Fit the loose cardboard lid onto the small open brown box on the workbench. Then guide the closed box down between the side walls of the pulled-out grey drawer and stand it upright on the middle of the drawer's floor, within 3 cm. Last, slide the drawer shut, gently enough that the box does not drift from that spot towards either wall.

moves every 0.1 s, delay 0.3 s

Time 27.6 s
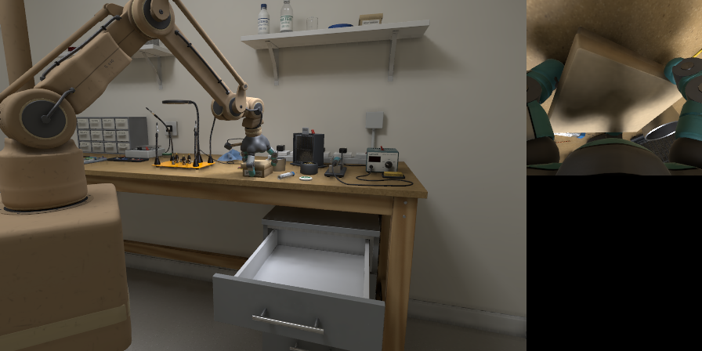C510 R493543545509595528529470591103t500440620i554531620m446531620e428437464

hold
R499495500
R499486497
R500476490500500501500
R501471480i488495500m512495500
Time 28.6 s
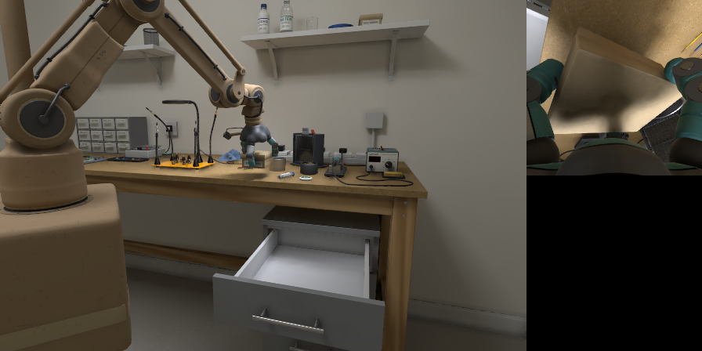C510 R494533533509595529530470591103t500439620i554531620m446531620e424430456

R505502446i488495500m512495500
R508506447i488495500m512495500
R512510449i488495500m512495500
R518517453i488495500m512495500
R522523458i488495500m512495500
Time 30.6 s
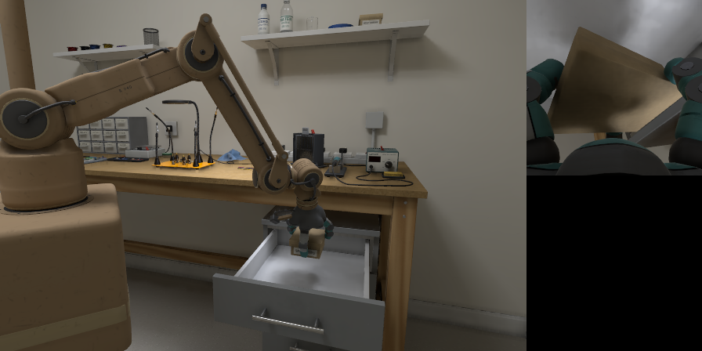C510 R533589476508595529530470591103t500439620i554531620m446531620e463465441

R501517504i487496500m513496500
Ri487496500m513496500
R500501500i487496500m513496500
Ri487496500m513496500
Ri487496500m513496500
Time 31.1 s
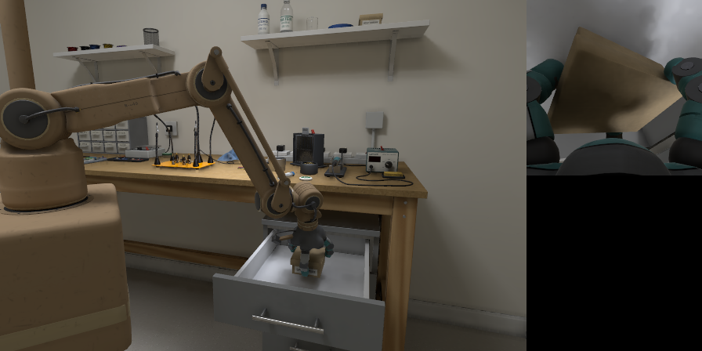C510 R535607480508595529530470591103t500439620i554531620m446531620e467481444

R500500500i487496500m513496500
R500504500i487496500m513496500e500505500
R500510500i487496500m513496500e500511500
R500513500i487496500m513496500
R500509500i487496500m513496500e501510499
Rt500504501i487496500m513496500
Ri487497500m513496500
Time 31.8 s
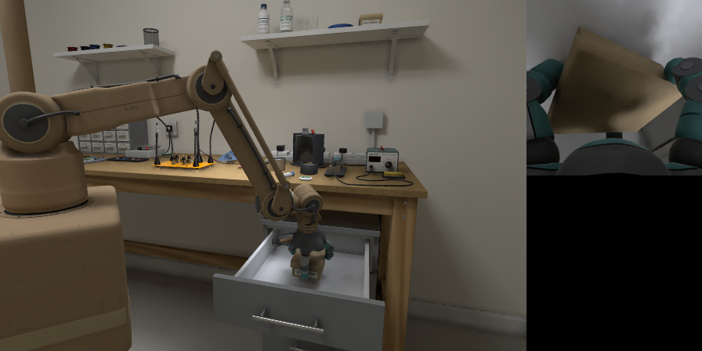C510 R535609480508595529530470591103t500439620i554531620m446531620e467484444

Ri487497500m513496500
Ri487497500m513496500
Ri487497500m513496500
Ri487497500m513496500
R500500500i487497500m513496500
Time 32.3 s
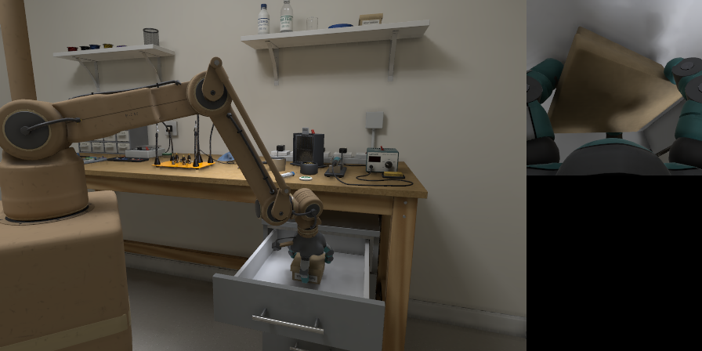C510 R535611480508595529530470591104t500439620i554531620m446531620e467486444

R500502500i487497500m513496500
R499505500i487497500m513496500
R499506500i487497500m513496500
R500505500i487497500m513496500
R500505500i487497500m513496500
R500505500i487497500m513496500
R500499500i487497500m513496500
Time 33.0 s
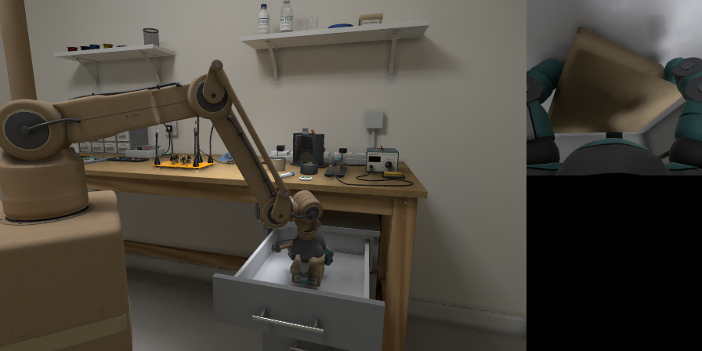C510 R535613480508595529530470591104t500439620i554531620m446531620e468488444

Ri487497500m513496500
Ri487497500m513496500
Ri487497500m513496500
Ri487497500m513496500
Ri487497500m513496500
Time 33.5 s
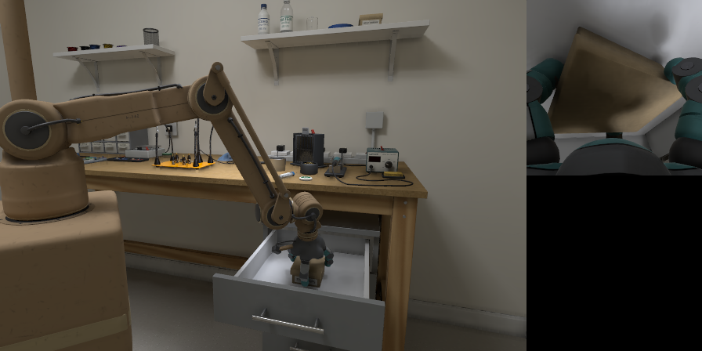C510 R535614480509595529530470591104t500439620i554531620m446531620e468489444

Rt500504500i489496500m511496500
Rt500502500i495499500m505499500
Rt500499500i500500501m500500501
Ri501500500m499500500
Rt500499500
Rt500499500i501500500m499500500
Rt500497500i502501500m498501500
Rt500493500i505503500m495503500
Rt500490500i509505500m492505500
Rt500489500i509505500m492505500
Rt500492499
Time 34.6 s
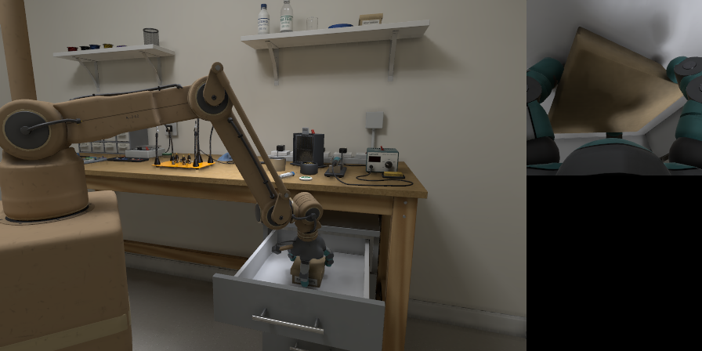C510 R535614480508595529530470591108t500437620i556533620m443533620e468489444

hold
hold
R500499500
hold
R500498500
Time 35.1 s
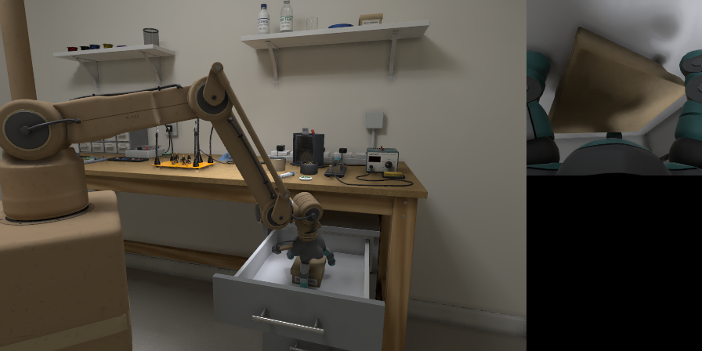C510 R535614480508595529530470591131t500424620i566538620m434538620e468489444

R499497500
R499492499
R499486498
R499476496
R498466494
R497461486501500500500
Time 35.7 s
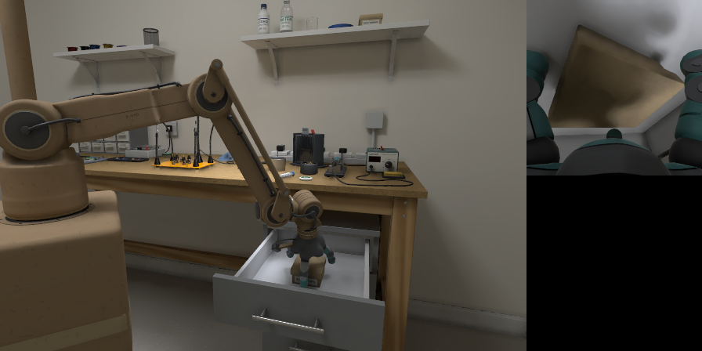C510 R534612480508595529530470591132t500424619i567538620m434538620e468487444

R495460476502500499500
R493465464504500499500
R492472456505500499500
R492480450505500498500
R490483448505500498500
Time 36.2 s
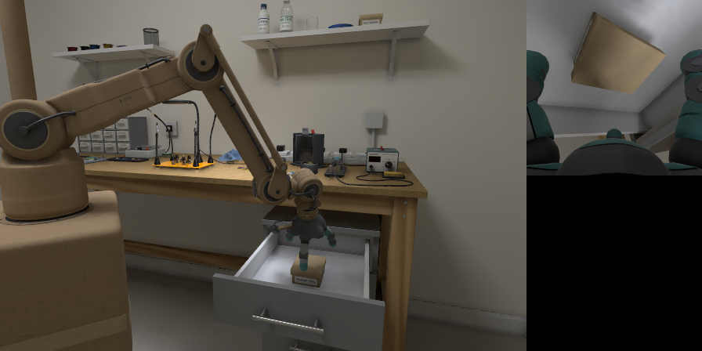C510 R533594472509595531530468590132t500424619i567538620m434538620e464471439

R490486447505500498500
R490490446505500498500
R489495445505500498500
R488499446505500498500
R489504446505500499500
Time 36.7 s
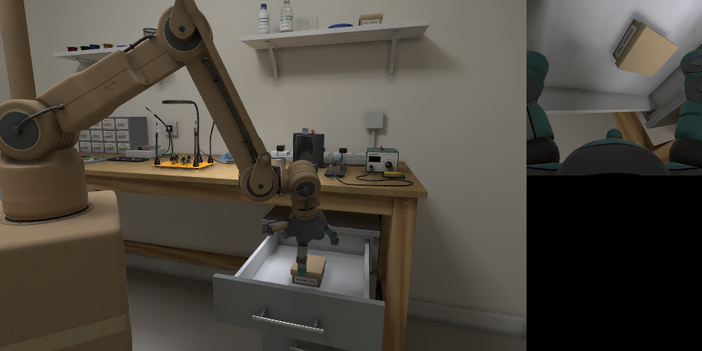C510 R528584445512591540528458586132t500424619i567538620m434538620e461459422

R489507446505500499500
R489513450505500498500
R490519456505500498500
R494528468504500499500
R497534483503500499500
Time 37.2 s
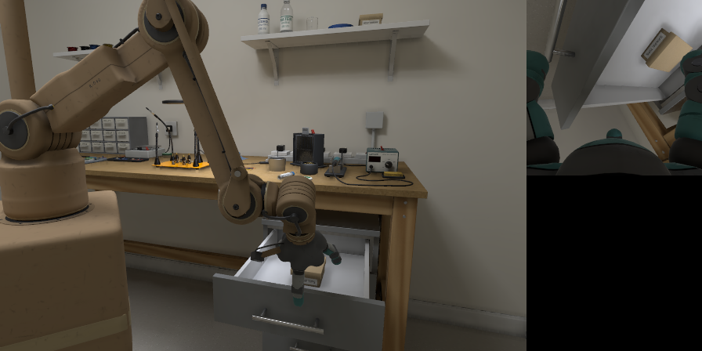C510 R523585419515587548527450582132t500424619i567538620m434538620e460459402

R499535495502500499500
R500534501
R501527503501500500500
R501519503
R500509502
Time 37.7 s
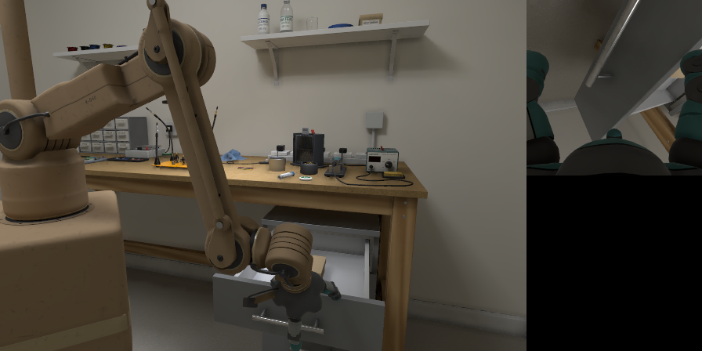C510 R520599405518582554525443578132t500424619i567538620m434538620e464474390

R500503501
hold
hold
R501499503
R502499507
R503500510
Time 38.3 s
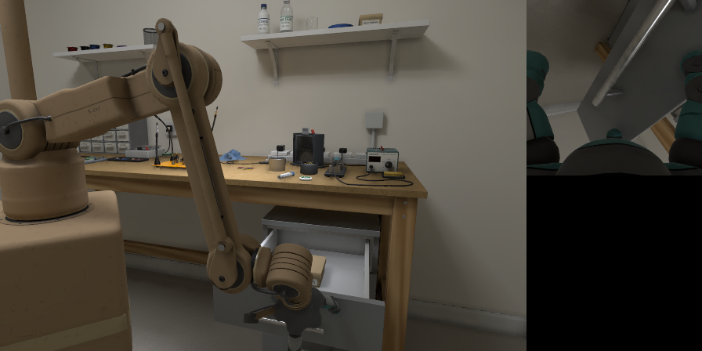C510 R521608406518582555525442578132t500424619i567538620m434538620e467483390

R504500511
R505499515
R507499520499500500500i499500499
R509499527498500501500
R511499533498500501500
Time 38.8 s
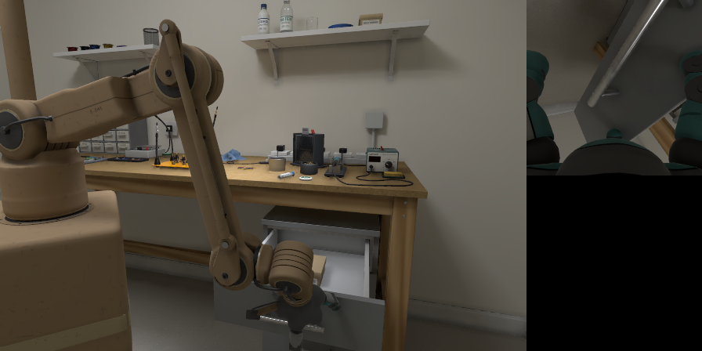C510 R522608409518582555525442578132t500424619i566538620m434538620e468482392

R510500537498500501500m499500499
R508500539498500501500
R503499541498500501500
R499499542498499500500
R497499542498499500500i502501500
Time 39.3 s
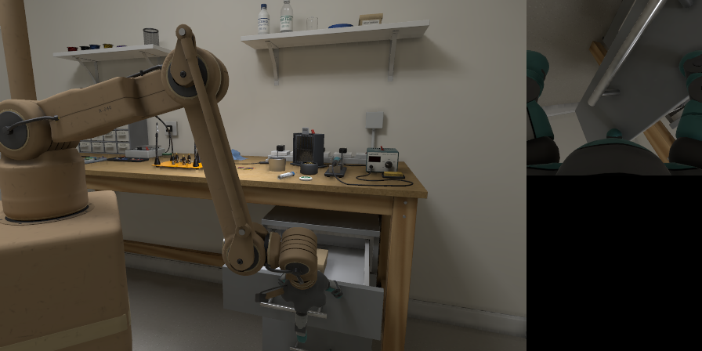C510 R526608423517583553526445579131t500424619i565538619m434538620e470482402

R496499541498500501500
R496501541498500501500m501500501
R495503541498499500500
R495505540498499500500i503502499
R495506540498500501500
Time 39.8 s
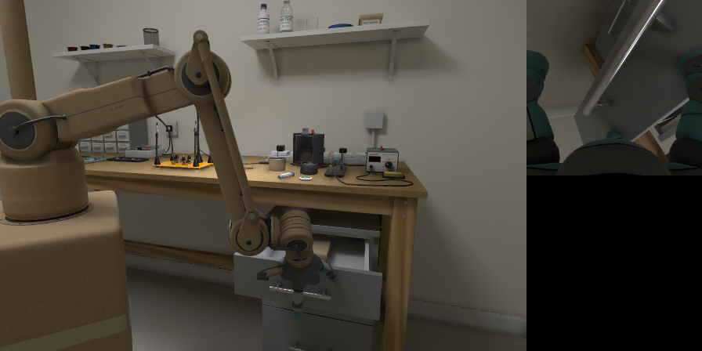C510 R526608444516586549527448581131t500424619i564537620m433539619e470480417

R496507540498500501500
R496508540498499500500
R496509539498499500500
R496509539498500501500
R495509540498500501500m501499500
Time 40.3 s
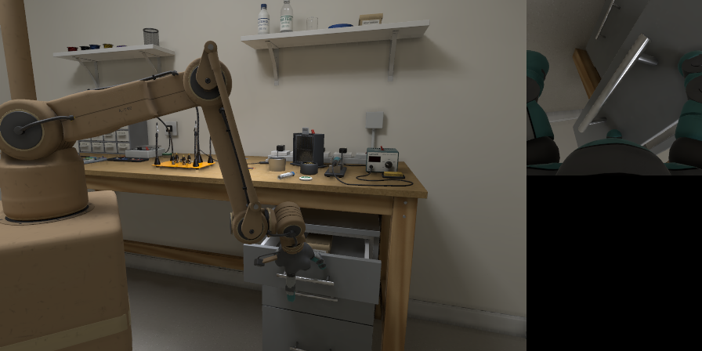C510 R523610465515588546528452583131t500424619i565537620m433538620e469482431

R495508540498500501500
R495508539498501501500
R496508538498502500500
R498507537498505500500
R500504534499507500500m499500500
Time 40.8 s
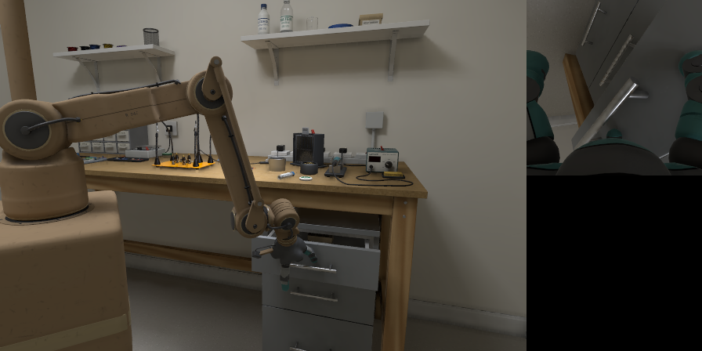C510 R521615485514589543528455585131t500424619i565538620m434538620e467486445

R503502529500506500500i503502499
R505500522500505500500
R505500516i504502498
R504500511
R503500509
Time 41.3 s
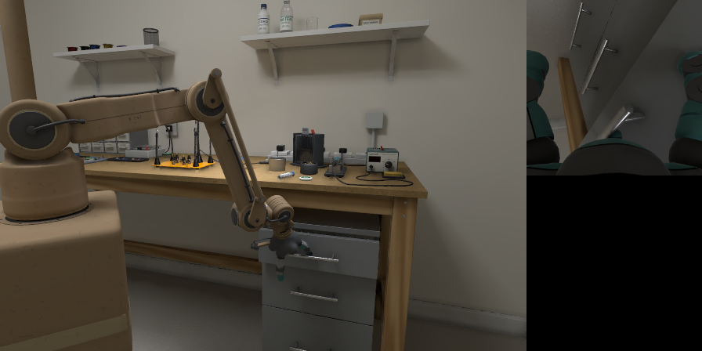C510 R520618503516590540535457583131t500424619i565537620m434538619e463490457

R503499508
R502499506i502501499m502499501
R502499503i499500500m503498501
R502500503m503498501
Ri499500501m503498501
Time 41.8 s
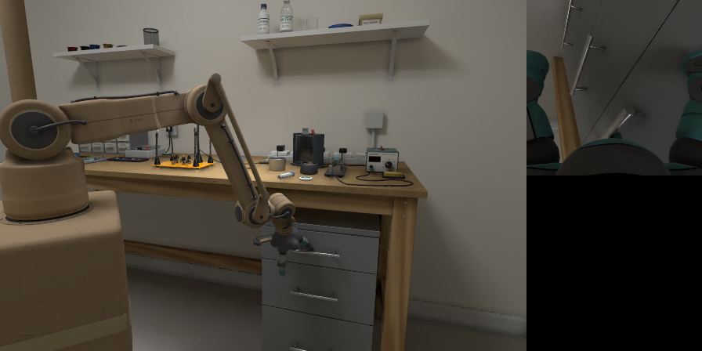C510 R522618511516591539535458583133t500424619i567539619m432539619e461492460

hold
R502500501
R502499501m502499501
R502493499500501500500
R501486497500499500500
R500478492500496500500m499500500
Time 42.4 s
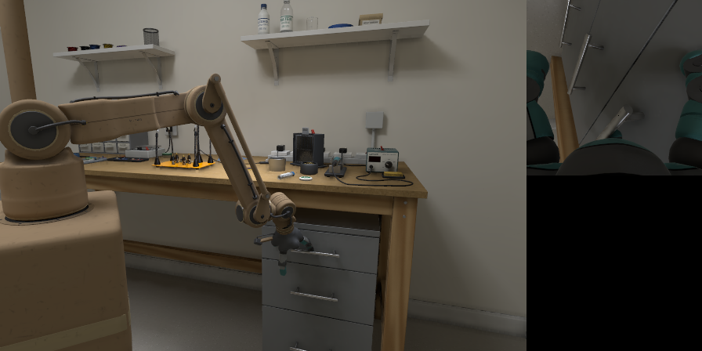C510 R522618511516590539534457584131t500424619i566538620m434538620e461492460

R498474486500495500500
R493478473500496500500
R487484461
R486488457
R487490460
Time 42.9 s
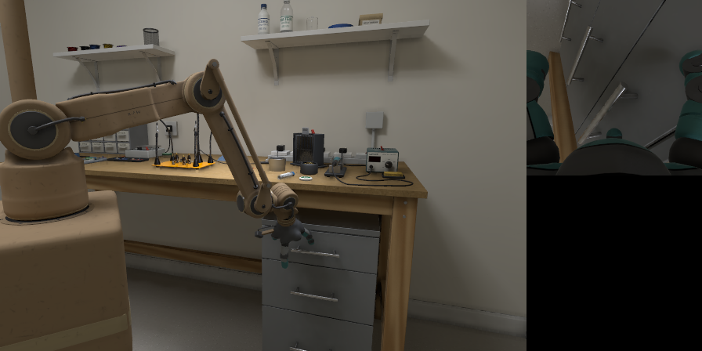C510 R522608507514590540529457586131t500424619i566538620m435538620e461484458

R490494471
R493496481
R497498491
hold
hold
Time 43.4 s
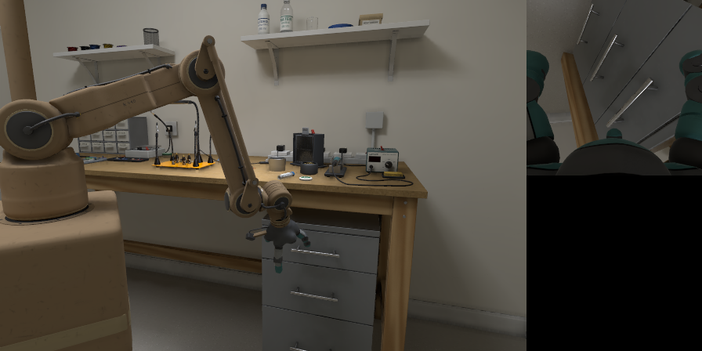C510 R516603488514590541528457586131t500424619i566538620m435538620e462474448

hold
hold
hold
hold
hold
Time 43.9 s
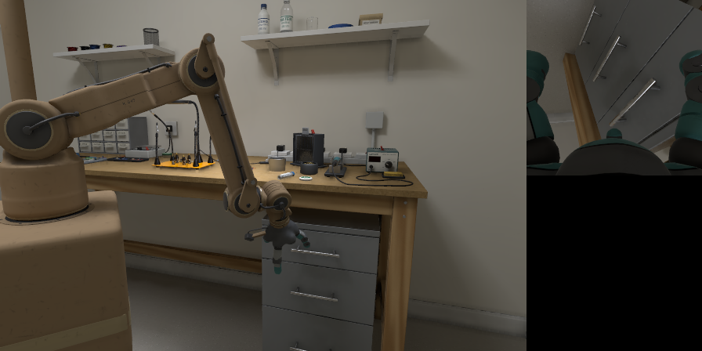C510 R516603486513590540528457586131t500424619i566538620m435538620e462473447

hold
hold
hold
hold
hold
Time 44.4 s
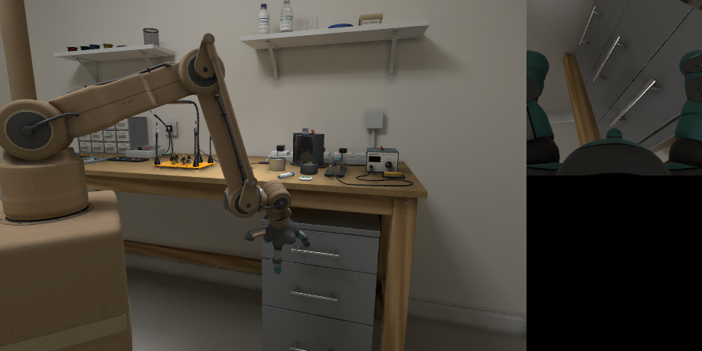C510 R516603486513590540528457586131t500424619i566538620m435538620e462473447

done
